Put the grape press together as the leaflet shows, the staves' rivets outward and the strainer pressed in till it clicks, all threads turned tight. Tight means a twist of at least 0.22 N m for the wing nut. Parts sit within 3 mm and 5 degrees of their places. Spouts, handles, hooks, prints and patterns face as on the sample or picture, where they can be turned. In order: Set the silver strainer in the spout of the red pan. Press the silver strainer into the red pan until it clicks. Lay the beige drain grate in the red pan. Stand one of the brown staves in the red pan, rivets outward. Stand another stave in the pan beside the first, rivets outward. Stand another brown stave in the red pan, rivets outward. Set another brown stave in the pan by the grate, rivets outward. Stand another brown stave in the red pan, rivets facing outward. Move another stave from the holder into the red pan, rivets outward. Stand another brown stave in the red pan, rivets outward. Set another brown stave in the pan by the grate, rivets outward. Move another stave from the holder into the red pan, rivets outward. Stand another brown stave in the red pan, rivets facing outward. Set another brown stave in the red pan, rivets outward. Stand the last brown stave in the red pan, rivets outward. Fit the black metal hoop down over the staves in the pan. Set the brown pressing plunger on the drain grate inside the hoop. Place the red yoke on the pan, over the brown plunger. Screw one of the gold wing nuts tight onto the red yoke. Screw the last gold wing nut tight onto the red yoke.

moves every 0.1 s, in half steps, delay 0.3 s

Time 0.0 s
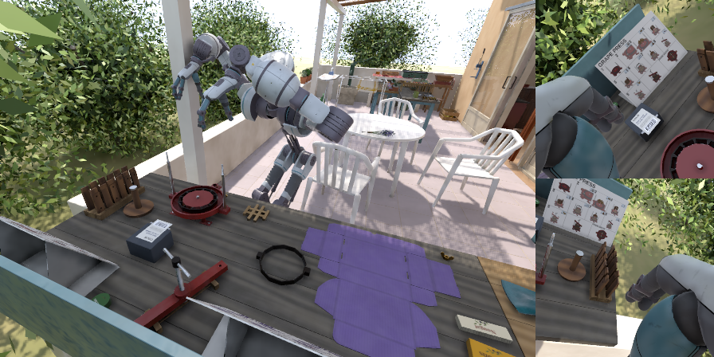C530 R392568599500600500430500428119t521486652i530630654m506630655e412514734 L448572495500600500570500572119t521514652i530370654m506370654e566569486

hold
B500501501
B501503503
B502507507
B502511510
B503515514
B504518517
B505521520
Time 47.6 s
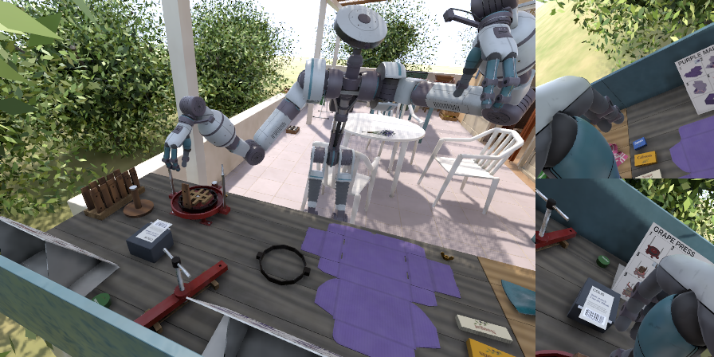C530 R409613478496600494452493413022t521536653i530579655m506579654e480637565 L635526417500600500513500599119t521514652i530370654m506370654e720543479

R421496547499540502500
R421498547501540503500
R421496547501540503500
R421496547501540503500
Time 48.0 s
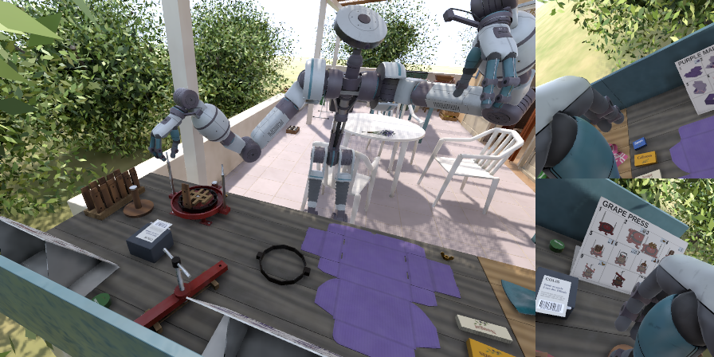C530 R393608487496600495429493429022t521536653i530579655m506579654e475632564 L635526417500600500513500599119t521514652i530370654m506370654e720543479

R421498547501540503500
R421498547501540503500
R421498547502540501500
R421496547502540501500
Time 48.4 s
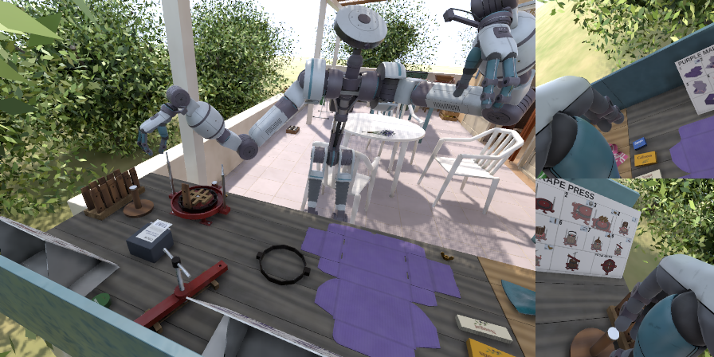C530 R377607497494600496412493453022t521536653i530579655m506579654e471629565 L635526417500600500513500599119t521514652i530370654m506370654e720543479

R419496546501540503500
R419498546501540503500
R420498545501538503500
R422500546502538504500
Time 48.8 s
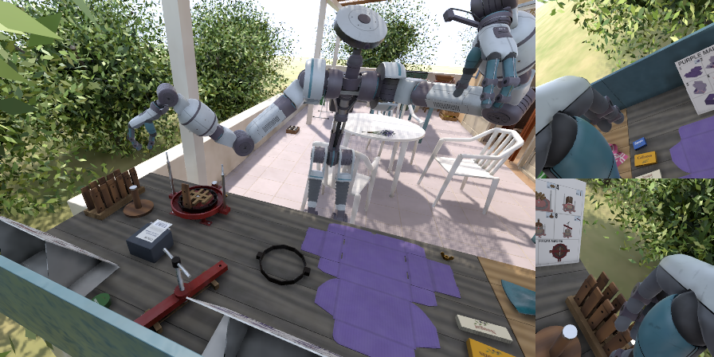C530 R362606506494600498403493476022t521536653i530579655m506579654e466623565 L635526417500600500513500599119t521514652i530370654m506370654e720543479

R422508546502540504500
R424520543501538503500
R436542536501534503500
R451564529502526504500
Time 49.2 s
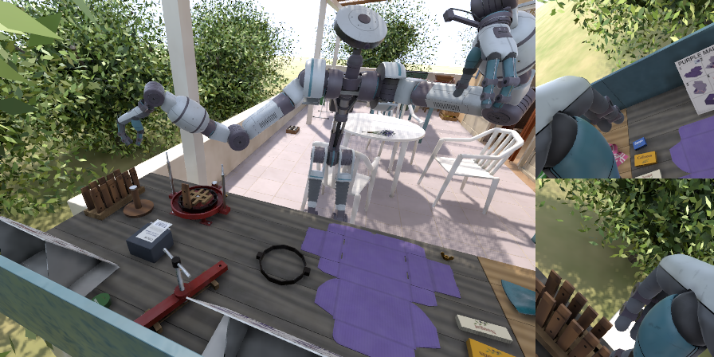C530 R343606517493600500401493508022t521536653i530579655m506579654e460615563 L635526417500600500513500599119t521514652i530370654m506370654e720543479

R470584518503518502500
R484588509502510501500
R496576502
R500556500
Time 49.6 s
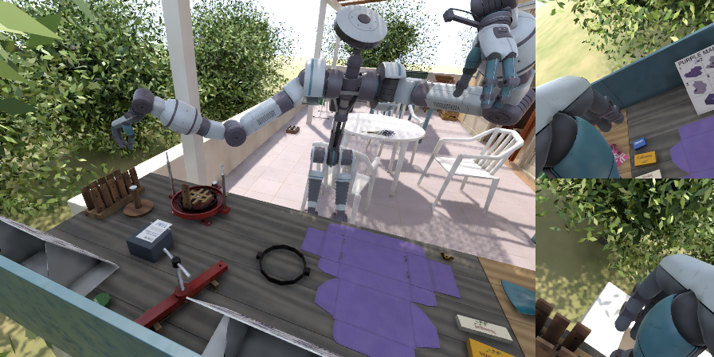C530 R332613524493600502404492529022t521536653i530579655m506579654e456609562 L635526417500600500513500599119t521514652i530370654m506370654e720543479

R500528500
R500508500
hold
hold
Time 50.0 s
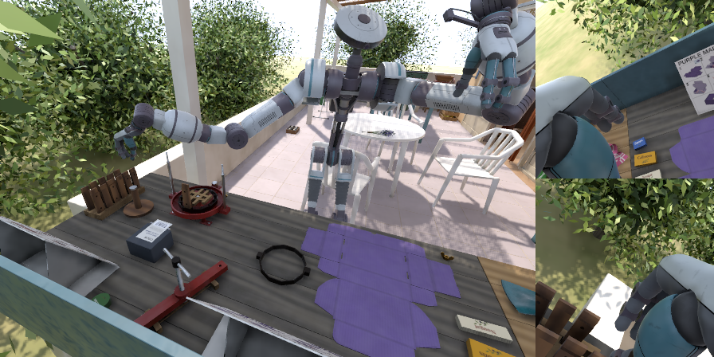C530 R330628525493600503406492533022t521536653i530579655m506579654e458613563 L635526417500600500513500599119t521514652i530370654m506370654e720543479

R497514498499500502500
R492528497
R494542498
R497548501
R500554500
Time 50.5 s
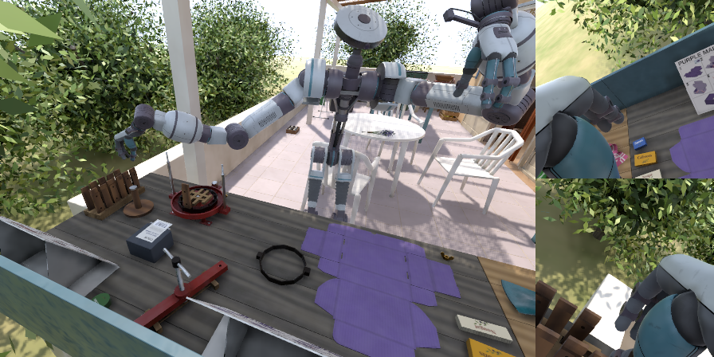C530 R330630525492600503406491533022t521536653i530579655m506579654e459613563 L635526417500600500513500599119t521514652i530370654m506370654e720543479

R500552500t500501500i500499500m500499500
R500542500t500504500i500495500m500496500
R502530501
R500516500t500504500i500495500m500496500
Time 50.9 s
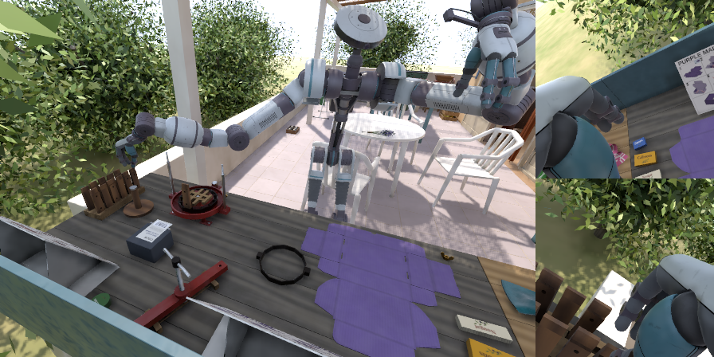C530 R329640525492600503406491533022t521536653i530579655m506579654e460615564 L635526417500600500513500599119t521514652i530370654m506370654e720543479

Rt500504500i500495500m500495500
Ri500495500
Rt500504500i500495500m500495500
Rt500504500i500495500m500495500
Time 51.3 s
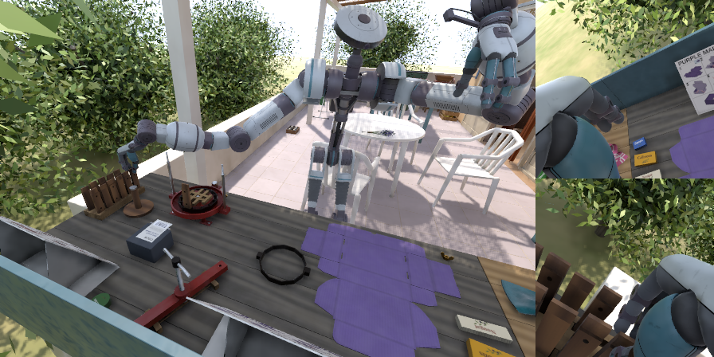C530 R329647525491600503406491533015t521540653i530575655m506576654e461617564 L635526417500600500513500599119t521514652i530370654m506370654e720543479

Rt500504500i500494500m500495500
Rt500502499i499498499m500500499
Rt501509497i499495497m500499498
R500498500t501515495i499492496m500497498
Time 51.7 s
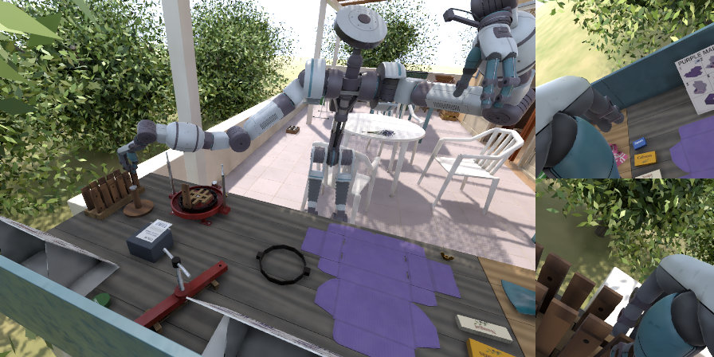C530 R329647524491600503406491533006t522543653i530569655m506570655e461617564 L635526417500600500513500599119t521514652i530370654m506370654e720543479

R500480500t502516495i500490496m500495498
R500458500
R500430500i500489496
R505408496500502500500m501495498
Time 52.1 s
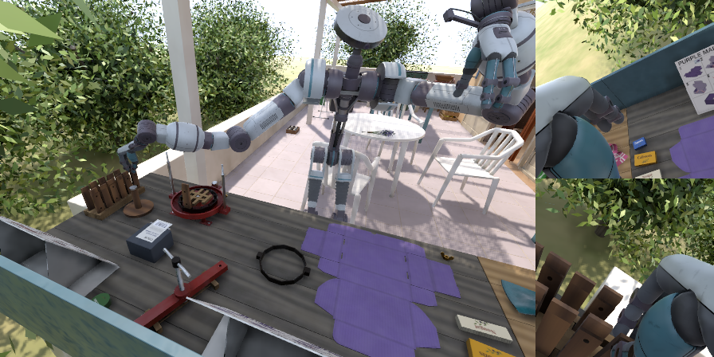C530 R329647524491600503406491533004t521545653i530568654m506570654e461617564 L635526417500600500513500599119t521514652i530370654m506370654e720543479

R518398488500510500500
R536400479500516500500
R557416467501522498500
R574432456501528498500
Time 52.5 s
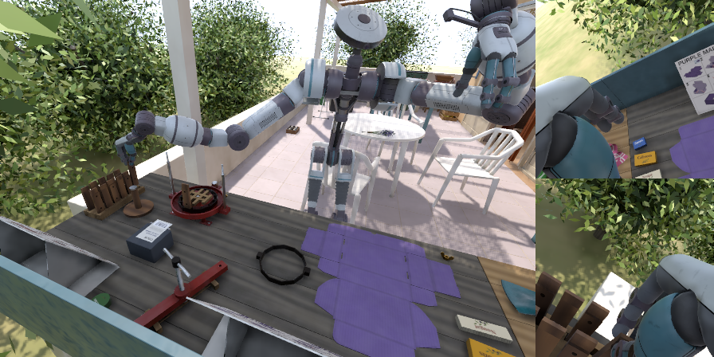C530 R329636525491600503406491533003t521545653i530568654m505569654e459614563 L635526417500600500513500599119t521514652i530370654m506370654e720543479

R587448448501532498500
R594458446501532498500
R597466443501532498500e527502451
R597466443501532498500e535498435
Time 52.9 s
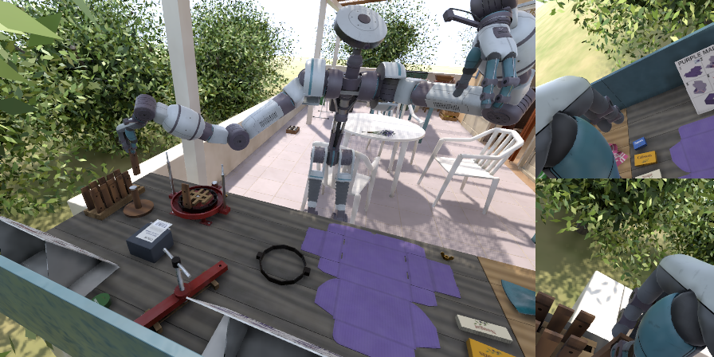C530 R340616518491600503412491547003t522545653i530568654m506569654e461612555 L635526417500600500513500599119t521514652i530370654m506370654e720543479

R595466444501532498500e555494402
R596466442502532497500e574486379
R599466442502532497500e584478375
R599464442504532498500e589466379
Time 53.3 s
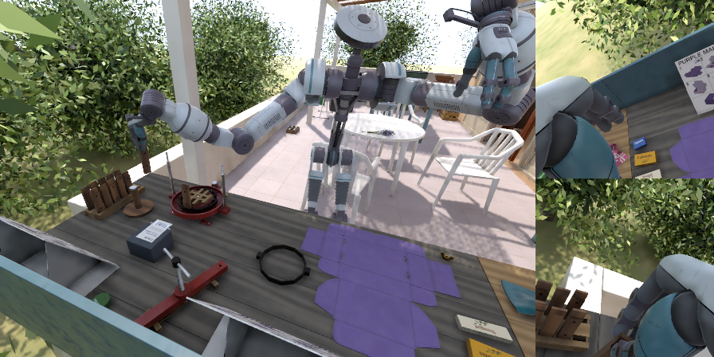C530 R360607508492600505425491566003t522545653i530568654m506569654e467613544 L635526417500600500513500599119t521514652i530370654m506370654e720543479

R597466443503532499500e592458384
R596466445503532499500e592450391
R596466445504532498500e592442398
R597466443504532498500e596430403
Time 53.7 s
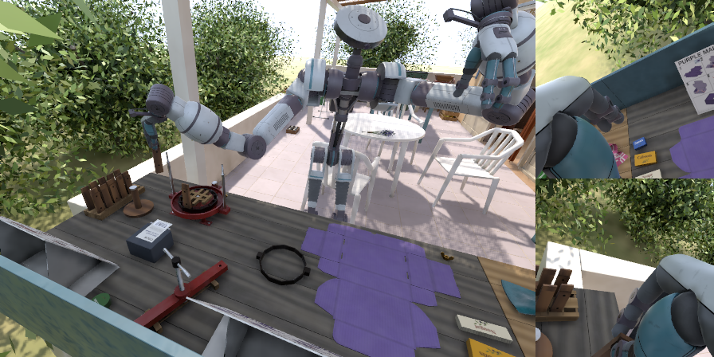C530 R377601498494600506440492579003t522545653i530568654m506569654e484609520 L635526417500600500513500599119t521514652i530370654m506370654e720543479

R599466442503532499500e600420408
R596470442503530499500e600414418
R586488450503526499500e589430438
R573510458503520499500e576450457
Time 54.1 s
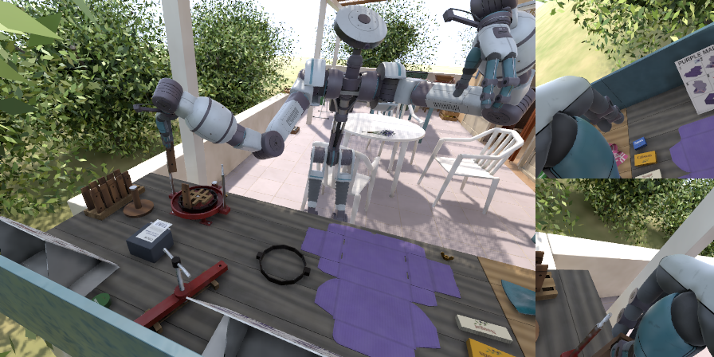C530 R400593486496600507462492592003t522545653i530568654m506569654e504598498 L635526417500600500513500599119t521514652i530370654m506370654e720543479

R552542470501514498500e564470471
R534568479501510498500e556478478
R517594490503506499500e549488485
R509606494e534512497
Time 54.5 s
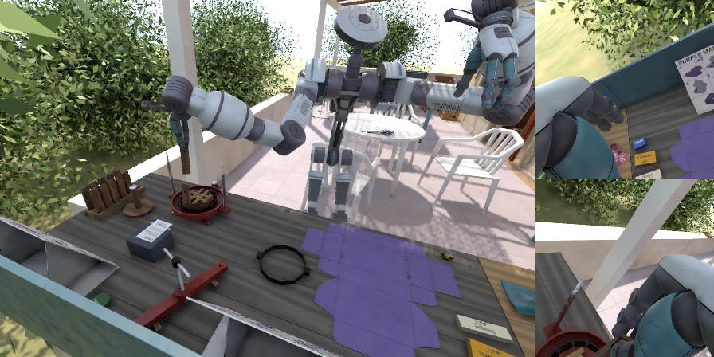C530 R416590476497600508479492597003t522545653i530568654m506569654e523584485 L635526417500600500513500599119t521514652i530370654m506370654e720543479

R502604497e516534509
R500598500500500500500e505544513
R499574502e502534511
R499552502e503522507
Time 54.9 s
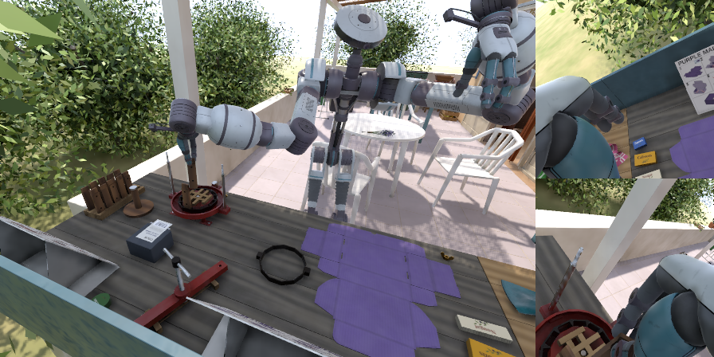C530 R422608473498600509485491598003t522545653i530568654m506569654e533582482 L635526417500600500513500599119t521514652i530370654m506370654e720543479

R502526501e502512504
hold
hold
hold
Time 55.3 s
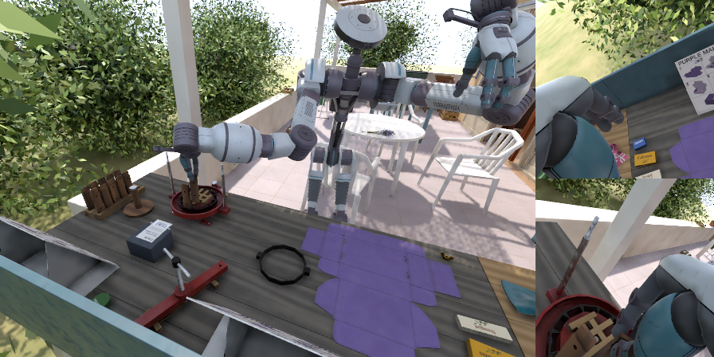C530 R422625473498600509485491598003t522545653i530568654m506569654e534589485 L635526417500600500513500599119t521514652i530370654m506370654e720543479

R491508503498504496500
R483514507496508492500
R484520509496506492500
R495522504
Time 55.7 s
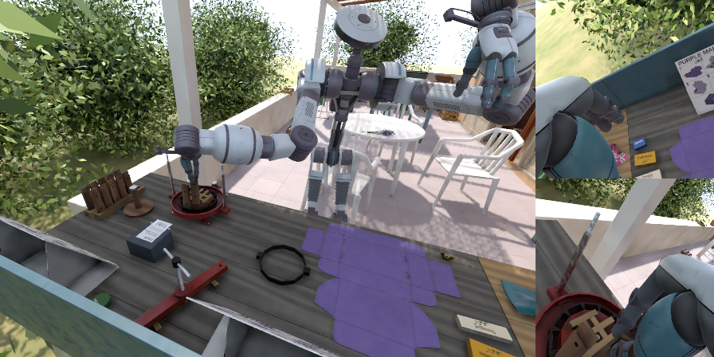C530 R423626473498600509485491598003t522545653i530568654m506569654e534590485 L635526417500600500513500599119t521514652i530370654m506370654e720543479

R502524501
R503524499
R501524498
R500524500
